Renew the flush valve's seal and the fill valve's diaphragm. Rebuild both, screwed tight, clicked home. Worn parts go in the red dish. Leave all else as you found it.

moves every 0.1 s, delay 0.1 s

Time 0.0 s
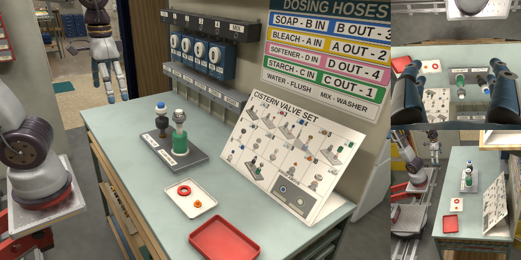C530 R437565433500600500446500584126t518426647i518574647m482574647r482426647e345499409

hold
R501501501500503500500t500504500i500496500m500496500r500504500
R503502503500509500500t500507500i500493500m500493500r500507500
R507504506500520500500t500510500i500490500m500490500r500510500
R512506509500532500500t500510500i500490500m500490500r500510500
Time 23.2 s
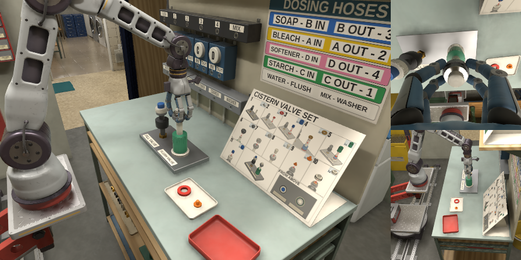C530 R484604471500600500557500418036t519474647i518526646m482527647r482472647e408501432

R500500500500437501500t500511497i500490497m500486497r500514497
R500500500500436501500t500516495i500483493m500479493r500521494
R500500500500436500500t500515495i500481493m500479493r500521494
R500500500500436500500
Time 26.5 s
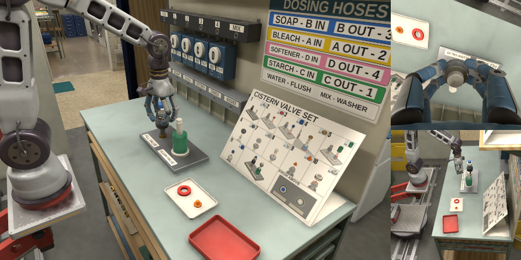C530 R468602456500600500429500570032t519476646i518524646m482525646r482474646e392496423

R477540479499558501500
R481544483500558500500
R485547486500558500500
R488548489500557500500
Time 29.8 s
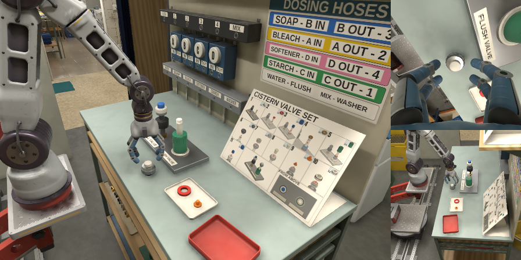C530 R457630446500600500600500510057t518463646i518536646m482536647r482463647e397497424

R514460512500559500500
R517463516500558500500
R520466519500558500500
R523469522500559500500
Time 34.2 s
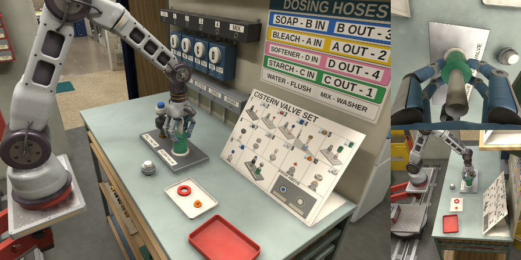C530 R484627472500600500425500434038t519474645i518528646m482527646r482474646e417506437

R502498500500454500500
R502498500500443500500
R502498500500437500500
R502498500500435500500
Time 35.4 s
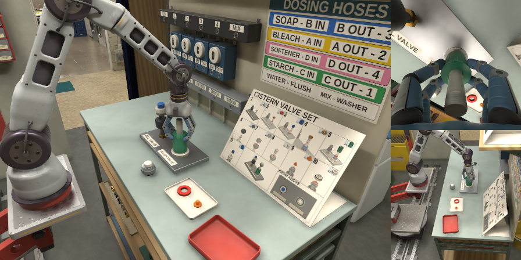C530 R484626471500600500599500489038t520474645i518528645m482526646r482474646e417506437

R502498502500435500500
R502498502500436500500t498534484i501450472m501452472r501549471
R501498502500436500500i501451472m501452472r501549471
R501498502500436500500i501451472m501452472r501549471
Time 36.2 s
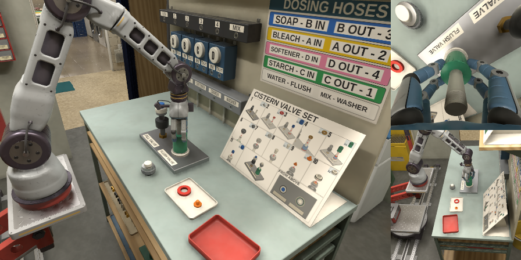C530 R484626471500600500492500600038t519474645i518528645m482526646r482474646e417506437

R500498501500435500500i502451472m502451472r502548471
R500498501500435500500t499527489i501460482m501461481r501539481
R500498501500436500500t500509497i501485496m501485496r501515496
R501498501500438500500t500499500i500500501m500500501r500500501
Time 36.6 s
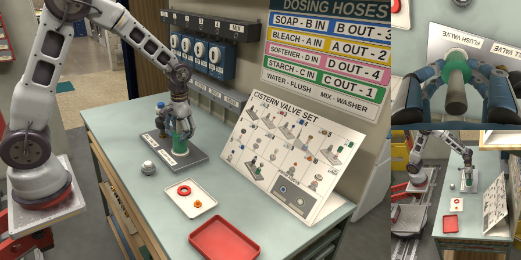C530 R484626471500600500417500556038t519474645i518528646m482527646r482474646e417506437

R501499500500448500500
R501499500500460500500t499499500i500499500m500500499r500499500
R500500500499477500500i500499499m500499499
Rt500497500i500501499m500501499r500497499
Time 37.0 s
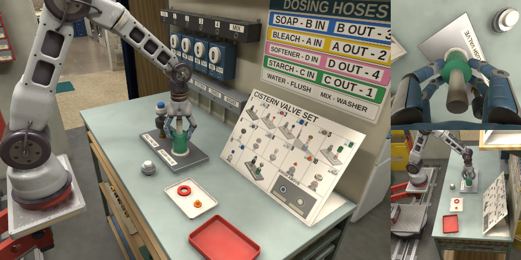C530 R484626472500600500401500487044t520471645i518531647m482530647r482472647e417506437

Rt500494500i500503499m500504499r500493499
Rt500493501i500504500m500505500r500493500
Rt499496501m500505500
Ri500501501m500503501
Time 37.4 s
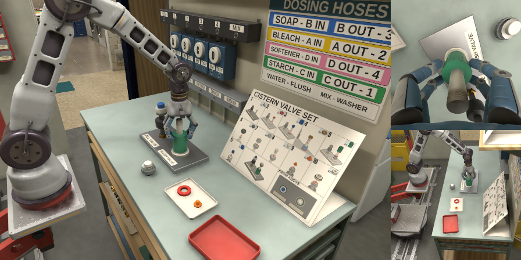C530 R484626472500600500402500479052t519466646i518534646m482533646r482467646e417506437

Rm500501500
R499501500
Rm500499500
R499501500
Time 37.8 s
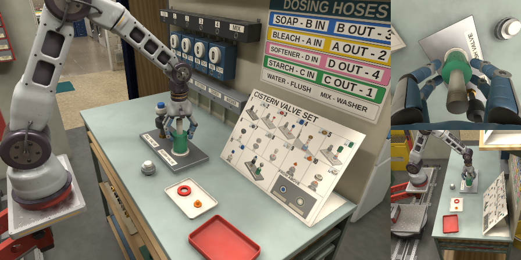C530 R484626472500600500402500479054t518465646i518535647m482536646r482465646e417506437

hold
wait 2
R500500500501513500500
R500500500500528500500
R500500500500545500500
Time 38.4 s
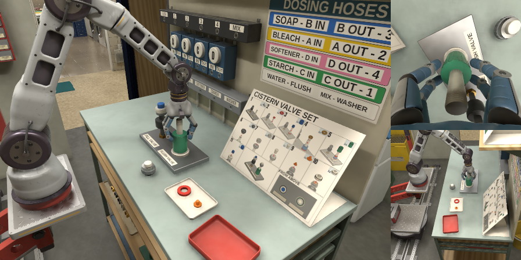C530 R484626472500600500401500484054t518465646i518535647m482535646r482465646e417506437

R500500500500556500500
R500499499500562499500
R500500500500563500500
R500500500500563500500
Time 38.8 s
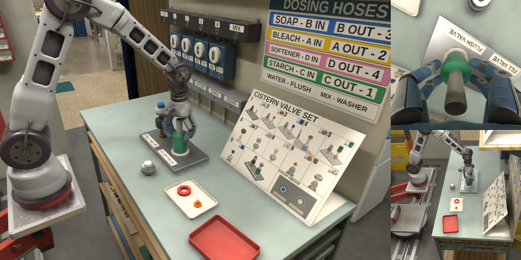C530 R484626471500600500415500553054t518465646i518535647m482535646r482465646e417506437

R500500500500564500500
R500499500500564500500
R500500500500563500500
R500501500500563500500
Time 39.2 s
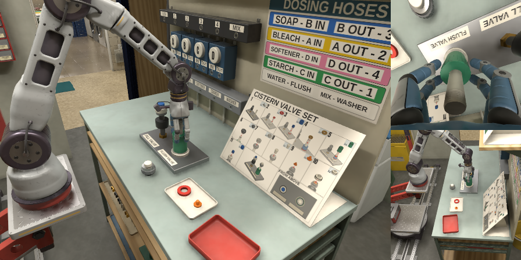C530 R484626471500600500487500599054t518465646i518535647m482535646r482465646e417506437

R500500500500563500500
R500500500500563500500
R500500500500564500500
R500500500500564499500
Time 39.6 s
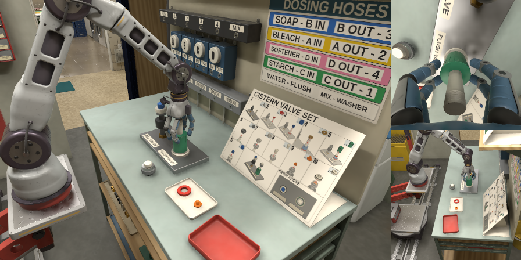C530 R484626471500600500568500573054t518465646i518535647m482535646r482465646e417506437

R500500500500563499500
R500500500500563500500
R500500500500563500500
R500500500500563500500
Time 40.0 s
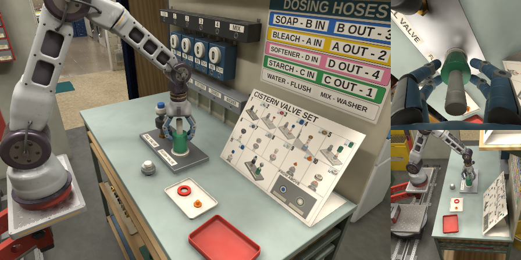C530 R484626471500600500600500494054t518465646i518535647m482535646r482465646e417506437

R500500500500563500500
R500500500500564500500
R500500500500564500500
R500500500500563500500
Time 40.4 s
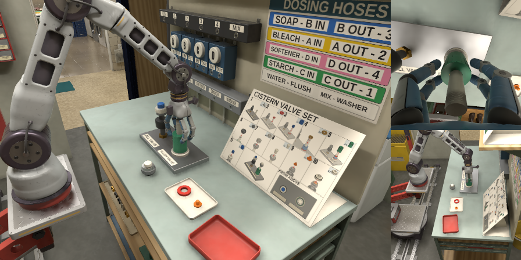C530 R484626471500600500559500419054t518465646i518535647m482535646r482465646e417506437

R500500500500563500500t500501500i500498500m500498500r500502500
R500500500499563499500t500505500i500495500m500495500r500505500
R500500500499562499500i500495500
R500500500500552500500t500505500i500494500m500495500r500505500
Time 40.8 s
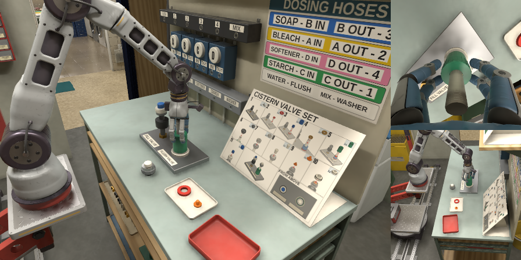C530 R484626471500600500475500403051t518466646i518534647m482534647r482466646e417506437

R500500500500538500500t500505500i500494500m500495500r500505500
R500500500500509500500t500505500i500494500m500495500r500505500
R500500501500481500500t500501500i500498499m500499500r500501500
R500500500500457500500t500505499i500490497m500491498r500508498
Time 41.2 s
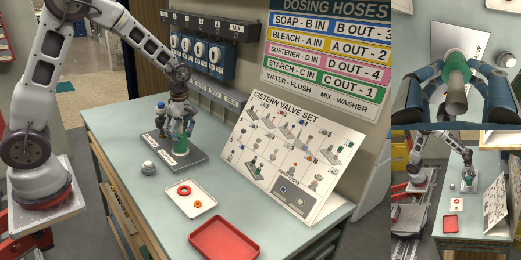C530 R484626471500600500431500428042t518471647i518529647m482530647r482471647e417506437

R500500500500444500500t500510497i500482494m500484495r500516495
R500500500500438500500t500514496i500477493m500478494r500521494
R500499500500437500500m500480494r500520494
R500499500500436501500
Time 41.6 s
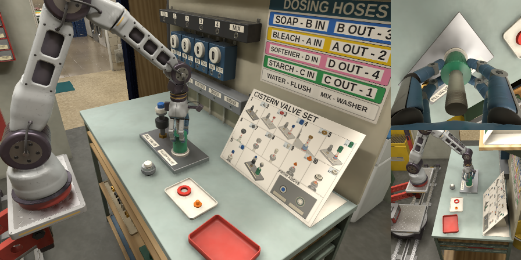C530 R484626471500600500494500400039t519472646i518528646m482528646r482472646e417506437

R500499501500436501500
R500499501500436500500
R500499500500437500500i500479494
R500499500500437500500
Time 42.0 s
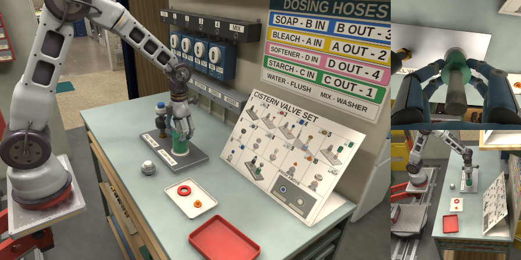C530 R484626471500600500573500432039t519473646i518528646m482528646r482472646e417506437

R500499500500436501500
R500499500500436501500
R500499501500436500500
R500499501500437500500
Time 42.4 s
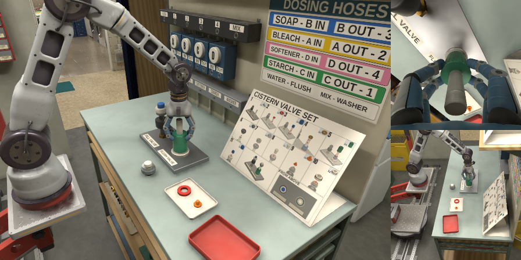C530 R484626471500600500599500513039t519473646i518527646m482528646r482472646e417506437

R500499500500437500500
R500500500500436501500
R500499500500436500500
R500499501500436500500
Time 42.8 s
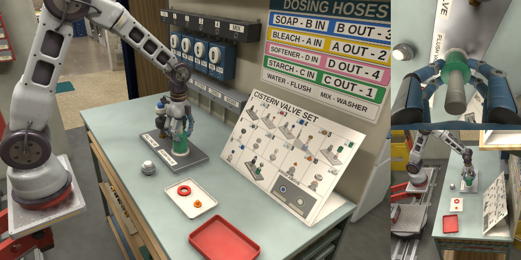C530 R484626471500600500553500585039t519473646i518527646m482528646r482472646e417506437

R500500501500437500500
R500500500500437500500
R500499500500436500500
R500499500500436500500
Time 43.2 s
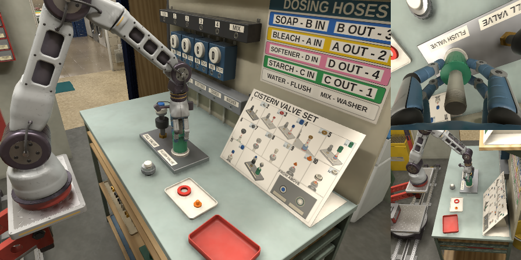C530 R484626471500600500469500595039t519473646i518527646m482527646r482472646e417506437

R500500501499436500500t499510497i500485496m500486496r500515496
R500500501500437500500t500503499i500495499m500495499r500505499
R500500500500438500500t500499500i500501500m500501500r500499500
R500500500500448500500
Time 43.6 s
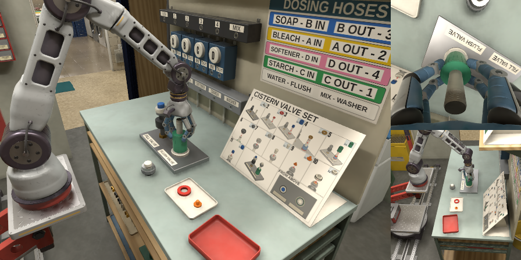C530 R484626471500600500407500536040t519472646i518528646m482528646r482472646e417506437

R500500500500460500500t500499500m500501500r500499500
R500500500500477500500i500501500
Rt500497500i500502500m500503500r500497500
Rt500494500i500506500m500506500r500494500
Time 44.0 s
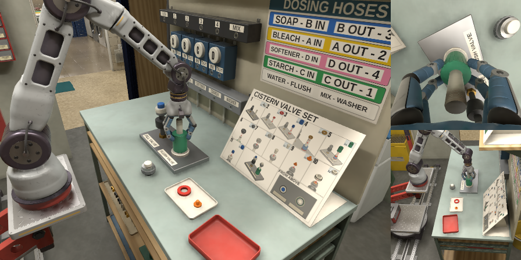C530 R484626471500600500402500479043t519470646i518530647m482530646r482470646e417506437

Rt499494500i500506500m500507500r500495500
Rt499497500i500504500m500504500r500497500
R500500500500507500500m500501500
R500500500500520500500
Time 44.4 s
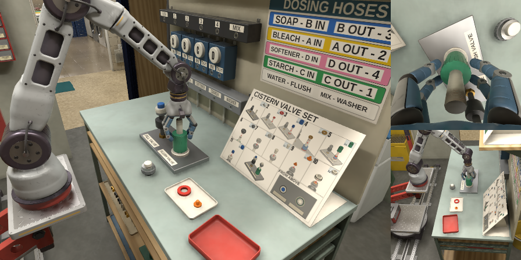C530 R484626471500600500403500478054t518465646i518535647m482535646r482465646e417506437

R500500500500536500500
R500500500500551500500
R500500501500560500500
R501500501500563500500
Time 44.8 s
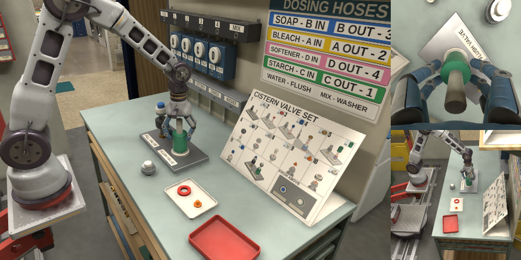C530 R484626471500600500402500522054t518465646i518535647m482535646r482465646e417506437

R501500500500563500500
R500500500500564500500
R500500500500564500500
R500500500500564500500
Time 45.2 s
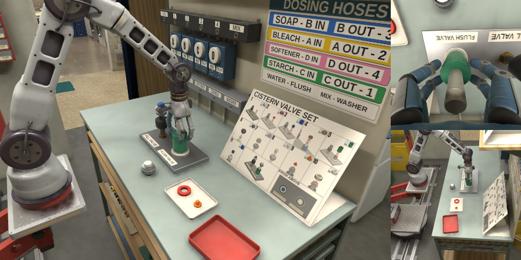C530 R484626472500600500455500589054t518465646i518535647m482535646r482465646e417506437

R500500500500563500500
R500500500500563500500
R500500500500564500500
R500500500500564500500
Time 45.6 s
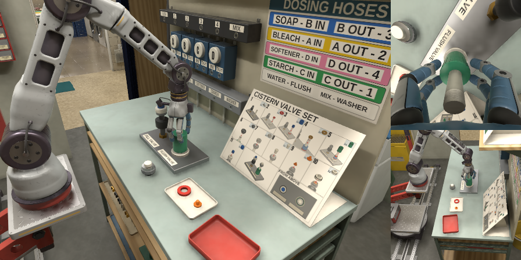C530 R484626472500600500540500592054t518465646i518535647m482535646r482465646e417506437

R500500500500564499500
R500500500500563499500
R500500500500563500500
R500500500500563500500
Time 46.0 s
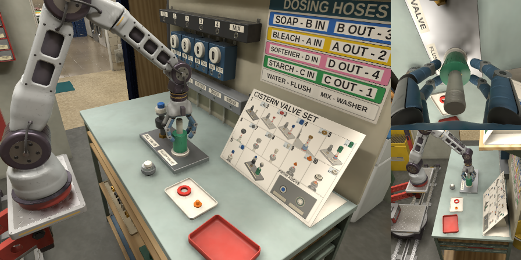C530 R484626472500600500596500527054t518465646i518535647m482535646r482465646e417506437

R500500500500564500500
R499500500500564500500
R500500500500564500500
R500500500500563500500
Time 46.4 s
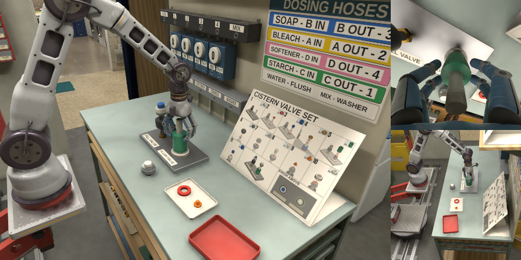C530 R484626472500600500582500442054t518465646i518535647m482535646r482465646e417506437

R500500500500563499500
R500500500500564499500
R500500500500564500500t500503500i500497500m500497500r500503500
R500500500500564500500t500505500i500495500m500495500r500505500
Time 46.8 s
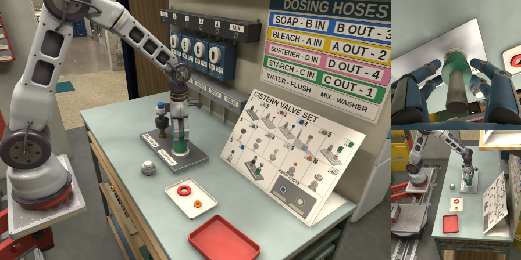C530 R484626472500600500507500400054t518465646i518535647m482535646r482465646e417506437

R500500500500557500500
R500500500500547500500t500505500i500495500m500495500r500505500
R500500500500524500500t500505500i500495500m500495500r500504500
R500500500500495500500t500505500i500501500m500500501r500504500
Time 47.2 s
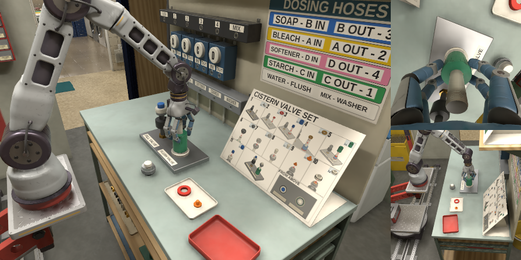C530 R484626471500600500435500424045t518470646i518531647m482531646r482470646e417506437

R500500500500468500500t500502499i500496499m500497499
R500500500500450500500t500507498i500487497m500489497r500511497
R500500500500440500500t500511496i500479494m500480494r500518495
R500499500500437500500t500513496i500478494m500479494r500520494
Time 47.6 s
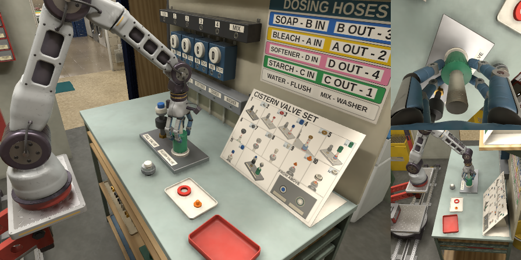C530 R484626471500600500461500408042t518472646i518530646m482530646r482472646e417506437

R500499500500436500500i500480494
R500499500500436500500
R500499501500436500500m500481495
R501499501500437500500
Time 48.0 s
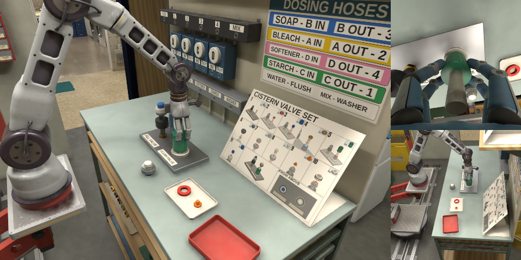C530 R484626471500600500546500411039t519473646i518528646m482528646r482473646e417506437

R501499500500437500500
R501499500500436500500
R501499501500436500500
R501499501500436500500
